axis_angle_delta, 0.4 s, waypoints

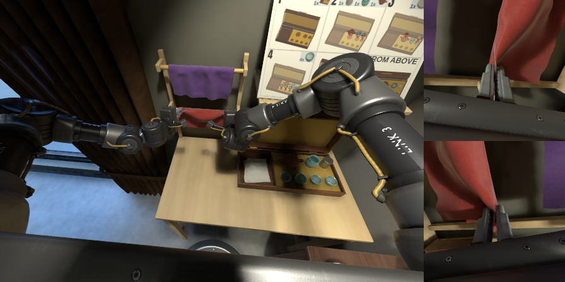R 664 -16 279, 94 16 -29, 29 -1 96, 8. L 667 197 278, 94 -19 -30, -30 1 -95, 4. Base. Head 5 52. Camera 125 6 758, 62 5 -78, 8 -100 0

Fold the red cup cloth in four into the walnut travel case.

right position: -0.2 0.0 0.0; rotation: -0.66 0.13 0.74 0.1; gripper: 0.5
left position: -0.2 0.0 0.1; rotation: 0.38 -0.83 -0.41 0.1; gripper: 0.2
base: 0.0 0.0 0.0
head: -0.1 -0.1
